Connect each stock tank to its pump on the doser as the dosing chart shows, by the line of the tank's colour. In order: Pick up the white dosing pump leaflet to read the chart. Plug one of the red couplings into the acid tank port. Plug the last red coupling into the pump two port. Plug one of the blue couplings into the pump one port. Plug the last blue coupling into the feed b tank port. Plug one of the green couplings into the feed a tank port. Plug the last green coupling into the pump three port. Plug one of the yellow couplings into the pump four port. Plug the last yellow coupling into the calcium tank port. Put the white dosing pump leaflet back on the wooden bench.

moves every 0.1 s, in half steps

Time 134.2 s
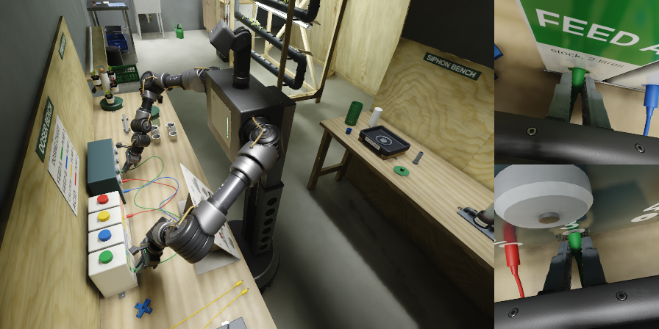C542 R343755513448582476458500591013e384652575 L406755372447581476459500591013e471656347

R468488486
R466488485495502509500
R468488486
R470488486 L496498499
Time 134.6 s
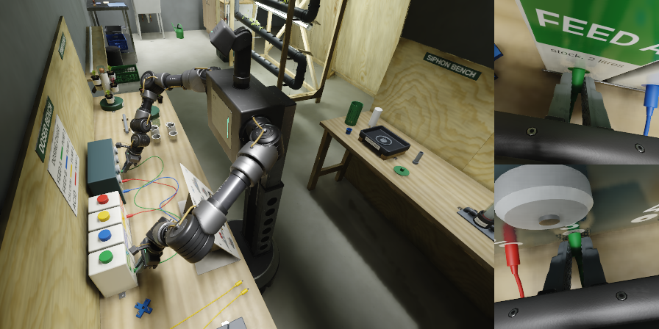C542 R343755513449582476457500590013e384652575 L406755372447581476459500591013e470656347

R476492488
R482494490495502506500
R487496494496502505500
R491498495
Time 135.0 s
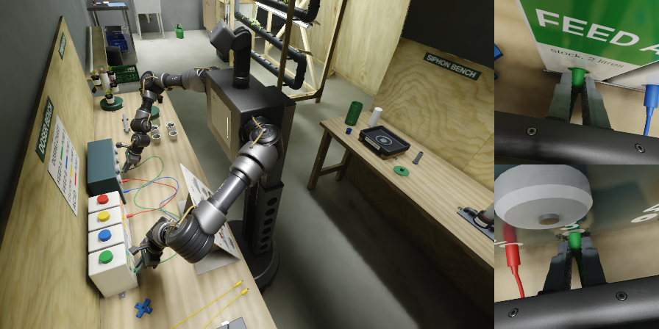C542 R343755513448582476458500591013e385652576 L406755372447581476459500591013e471656346

R493498496
L497498497
hold
hold
R491498495499500502510
